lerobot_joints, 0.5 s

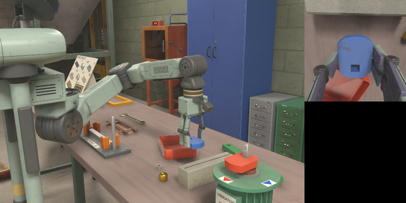R joints -32 105 74 112 70 99 7, 610 -195 102, 0 0 -100, -100 0 0, 53. Torso joints 619. Base. Camera -36 -959 469, 52 82 -23, 84 -54 -2
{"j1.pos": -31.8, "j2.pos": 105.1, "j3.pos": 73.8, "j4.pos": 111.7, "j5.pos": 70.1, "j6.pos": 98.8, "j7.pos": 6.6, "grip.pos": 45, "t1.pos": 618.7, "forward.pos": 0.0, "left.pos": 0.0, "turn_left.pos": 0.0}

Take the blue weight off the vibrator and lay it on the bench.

{"j1.pos": -32.6, "j2.pos": 100.0, "j3.pos": 81.6, "j4.pos": 116.4, "j5.pos": 77.6, "j6.pos": 92.9, "j7.pos": 5.4, "grip.pos": 37, "t1.pos": 619.0, "forward.pos": -0.2, "left.pos": -0.1, "turn_left.pos": 0.0}
